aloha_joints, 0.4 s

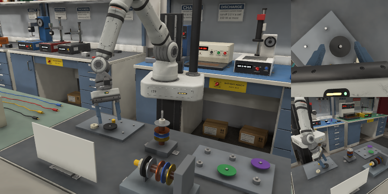R joints 26 36 117 56 27 65, 554 -142 59, 32 27 -91, 63 -78 -1, 69. Torso joints 504. Base. Camera 1400 225 466, -92 -23 -32, -25 97 0
[0.446, 0.631, 2.040, 0.979, 0.475, 1.135, 0.63, 0.504, 0.000, 0.000, 0.000]

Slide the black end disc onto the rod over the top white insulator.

[0.446, 0.690, 2.034, 1.070, 0.448, 1.033, 0.63, 0.504, 0.000, 0.000, 0.000]
